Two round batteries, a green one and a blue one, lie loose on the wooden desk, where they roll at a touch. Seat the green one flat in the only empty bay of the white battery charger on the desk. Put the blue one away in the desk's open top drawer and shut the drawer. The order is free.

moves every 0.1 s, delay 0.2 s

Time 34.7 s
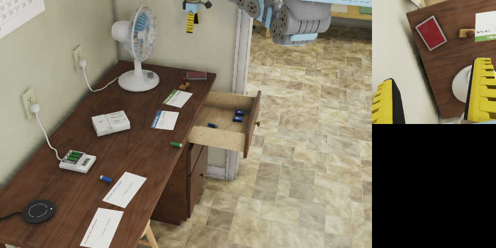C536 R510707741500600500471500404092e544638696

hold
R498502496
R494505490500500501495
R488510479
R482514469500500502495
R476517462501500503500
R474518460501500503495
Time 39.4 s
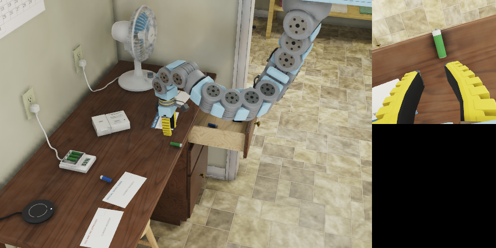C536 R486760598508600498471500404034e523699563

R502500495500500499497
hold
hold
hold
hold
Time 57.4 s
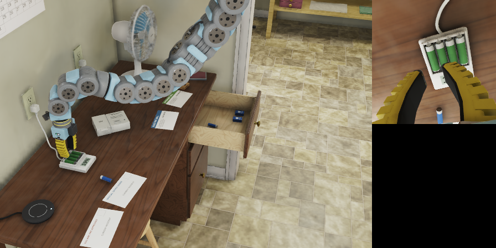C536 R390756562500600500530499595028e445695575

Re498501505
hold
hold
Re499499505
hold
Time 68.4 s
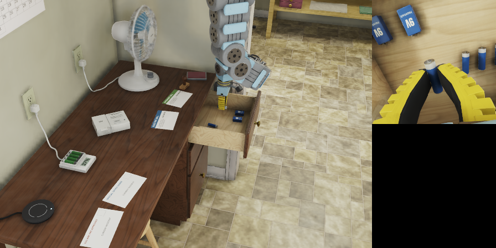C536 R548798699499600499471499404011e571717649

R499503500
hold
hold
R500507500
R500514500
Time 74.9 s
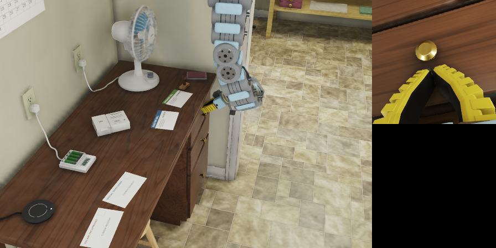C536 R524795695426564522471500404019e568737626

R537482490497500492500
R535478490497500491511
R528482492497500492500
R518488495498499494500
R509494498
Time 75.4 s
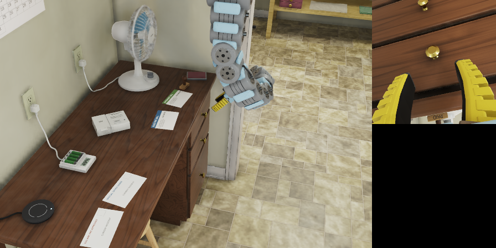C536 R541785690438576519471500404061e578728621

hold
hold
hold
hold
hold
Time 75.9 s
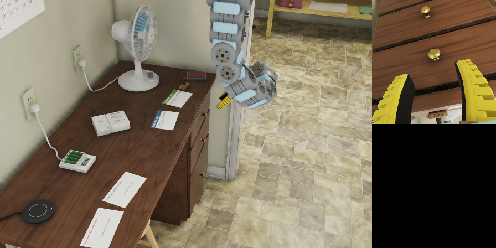C536 R544783690439577518472500404061e580726621

hold
hold
hold
hold
hold
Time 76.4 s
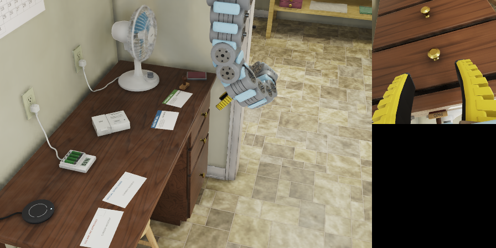C536 R544784690439577518472500404061e580726621

hold
hold
hold
hold
hold
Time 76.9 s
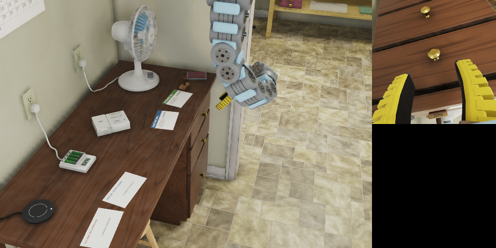C536 R544784690439577518472500404061e580726621

hold
hold
hold
hold
hold
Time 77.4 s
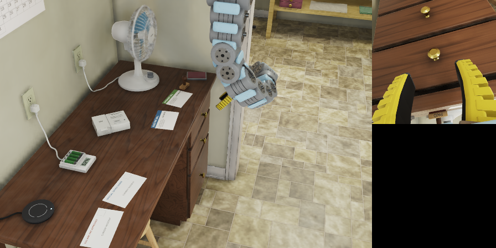C536 R544784690439577518472500404061e580726621

done
